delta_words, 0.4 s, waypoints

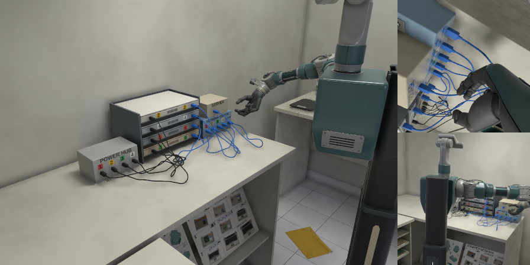R 190 484 1504, -83 1 -55, 1 100 -1, 25, tips 15 27 124, 24 67 126, 6 66 125, -10 40 66, -22 39 59. Base. Camera 639, 0 38 92, 100 1 0

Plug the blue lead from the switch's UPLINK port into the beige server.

R right 22 up 17 near 15 ccw 1 tipleft 1 close 1t500500500i500501500m500500500r500500500l500500500 B500500500
